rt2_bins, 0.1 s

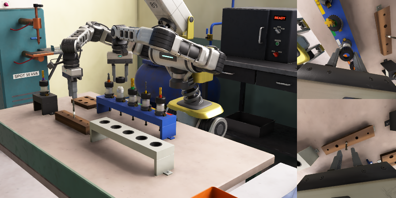R 531 -141 142, 0 0 -100, -13 -99 0, 28. L 319 -88 190, 0 0 -100, 83 -56 0, 41. Base. Camera 1236 1234 561, -61 -74 -28, -77 63 0

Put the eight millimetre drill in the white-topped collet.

0 128 128 120 128 128 128 190 128 128 123 128 128 128 182 128 128 128
